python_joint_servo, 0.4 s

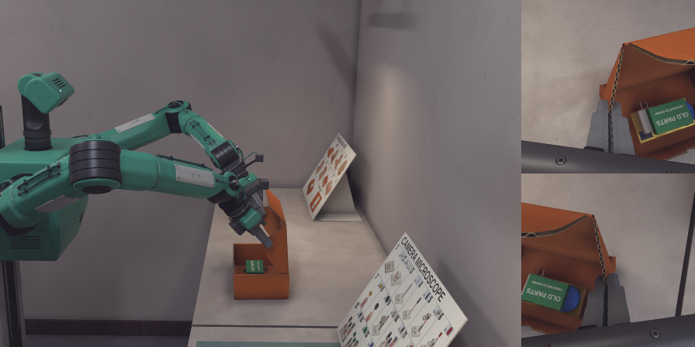R joints 126 39 -131 102 88 -39 41, 704 -196 173, 57 22 -79, 40 -92 4, 2. L joints 112 29 -110 99 76 -54 54, 700 62 173, 57 -23 -79, -40 -92 -3, 2. Torso joints 477. Base. Camera 637 -1675 757, 3 97 -26, 100 -3 2
right.servo_j([2.201, 0.689, -2.279, 1.783, 1.532, -0.685, 0.708])
right.gripper.move(0.002)
left.servo_j([1.949, 0.514, -1.912, 1.729, 1.327, -0.938, 0.937])
left.gripper.move(0.002)
torso.move(0.477)
base.move(0.000, 0.000, 0.000)

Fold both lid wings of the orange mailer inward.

right.servo_j([2.078, 0.640, -2.164, 1.981, 0.883, -1.036, 1.673])
right.gripper.move(0.000)
left.servo_j([1.943, 0.373, -1.970, 1.858, 0.926, -1.211, 1.743])
left.gripper.move(0.000)
